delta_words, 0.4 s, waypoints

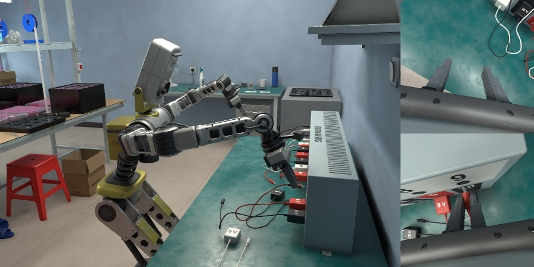R 273 431 965, 46 87 -15, -31 0 -95, 11. L 224 399 1754, 55 84 2, 3 0 -100, 54. Base. Camera 605, -1 27 96, 100 3 0

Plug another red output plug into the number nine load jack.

R right 15 near 4 close 11 L right 0 B500500500
